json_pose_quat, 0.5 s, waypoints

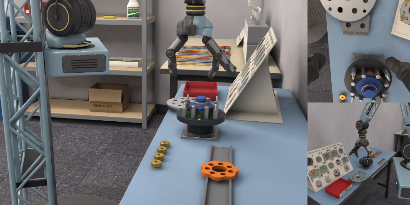R 431 -227 162, 0 0 -100, 91 -41 0, 96, tips 0 -65 176, 30 121 160, 0 54 178, -30 121 160. Camera 20 -1410 426, 22 93 -28, 97 -23 0
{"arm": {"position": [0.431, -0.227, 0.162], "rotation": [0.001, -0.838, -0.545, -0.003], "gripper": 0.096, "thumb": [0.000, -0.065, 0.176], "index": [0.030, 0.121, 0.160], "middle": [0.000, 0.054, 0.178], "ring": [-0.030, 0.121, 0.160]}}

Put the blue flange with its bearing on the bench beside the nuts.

{"arm": {"position": [0.416, -0.330, 0.156], "rotation": [-0.001, -0.839, -0.545, -0.001], "gripper": 0.066, "thumb": [0.000, -0.049, 0.176], "index": [0.030, 0.125, 0.157], "middle": [0.000, 0.039, 0.178], "ring": [-0.030, 0.124, 0.157]}}
